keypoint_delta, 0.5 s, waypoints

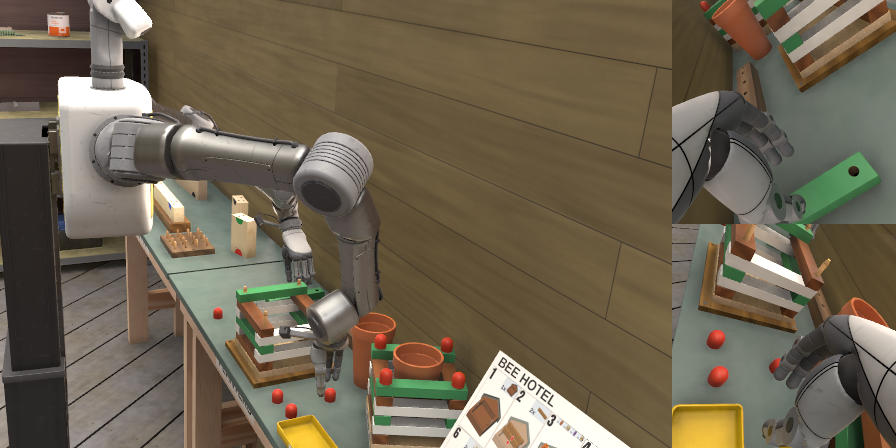R 24 813 1341, 0 100 0, 8 0 100, 41, tips 14 22 134, 25 79 135, 7 79 135, -11 80 132. L -66 856 1948, 0 100 -1, -50 1 86, 40, tips 14 -22 134, 25 -79 135, 7 -79 135, -11 -80 131. Camera 926, 2 33 94, 100 -7 0

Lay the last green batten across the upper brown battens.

R500500500500500505500500496t500500500i500500500m500500500 L502519515501501502502501502t500500500
